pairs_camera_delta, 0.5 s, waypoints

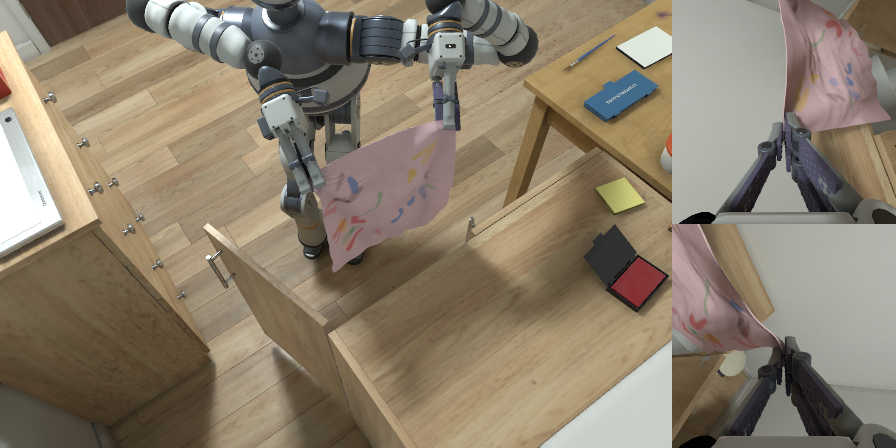R -42 -73 921, 37 93 -8, -20 0 -98, 1. L 201 -184 962, 2 100 -8, 1 8 100, 1. Camera 1866, -10 -53 -84

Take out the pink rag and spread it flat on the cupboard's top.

R: position x=+0 y=+0 z=+0 rotation rx=+0.1 ry=+0.0 rz=+0.0 grip=-1 | L: position x=+0 y=+0 z=+0 grip=-1
